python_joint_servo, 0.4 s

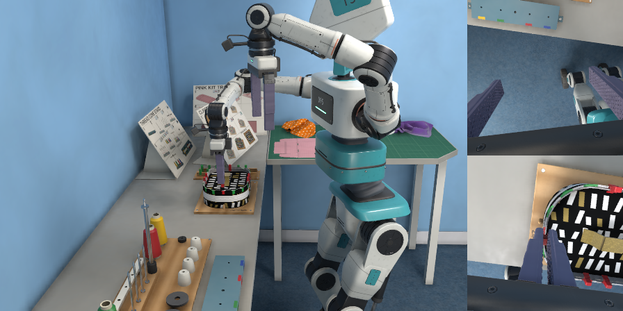R joints 98 22 -104 87 98 -80 79, 494 -88 128, 0 0 -100, -27 -96 1, 7. L joints 150 43 -123 76 -53 112 -153, 430 329 463, 0 0 -100, 0 -100 0, 128. Torso joints 375. Base. Camera 705 1496 790, -15 -93 -34, -98 18 -4
right.servo_j([1.710, 0.390, -1.808, 1.514, 1.714, -1.402, 1.375])
right.gripper.move(0.007)
left.servo_j([2.618, 0.751, -2.153, 1.322, -0.925, 1.946, -2.668])
left.gripper.move(0.128)
torso.move(0.375)
base.move(0.000, 0.000, 0.000)

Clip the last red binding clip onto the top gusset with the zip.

right.servo_j([1.701, 0.391, -1.812, 1.516, 1.704, -1.393, 1.376])
right.gripper.move(0.000)
left.servo_j([2.617, 0.751, -2.153, 1.322, -0.925, 1.946, -2.668])
